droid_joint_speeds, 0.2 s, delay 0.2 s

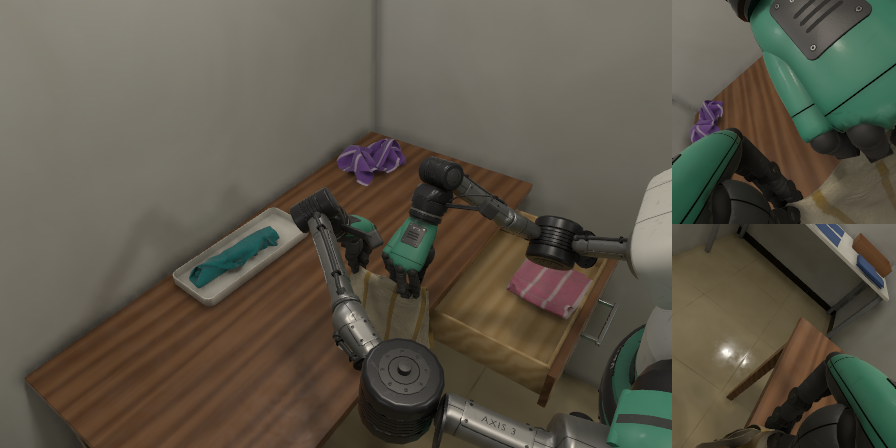R joints 63 18 -33 99 76 -101 -29, 465 -15 1004, 0 -1 -100, 2 100 -1, 0, tips 13 35 125, 22 47 124, 8 50 125, -10 43 56, -22 42 51. L joints 104 18 -88 59 121 -71 -53, 585 -17 1008, 2 -1 -100, 2 100 -1, 0, tips 13 -37 125, 22 -49 125, 5 -50 126, -10 -43 56, -22 -42 51. Torso joints 221. Base. Camera 172 611 1708, 46 -63 -62, -82 -57 -4

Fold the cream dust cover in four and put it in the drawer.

[0.04, -0.06, -0.05, -0.09, -0.04, 0.01, -0.01, 1.00, 0.000, 0.000, 0.000, 0.000, 0.000, 0.000, 0.000, 0.000, 0.000, 0.000, 0.000, 0.000, 0.000, 0.000, 0.000, -0.03, 0.01, 0.01, -0.06, 0.02, -0.03, -0.08, 1.00, 0.000, 0.000, 0.000, 0.000, 0.000, 0.000, 0.000, 0.000, 0.000, 0.000, 0.000, 0.000, 0.000, 0.000, 0.000, 0.001, -0.003, -0.189, -0.30]
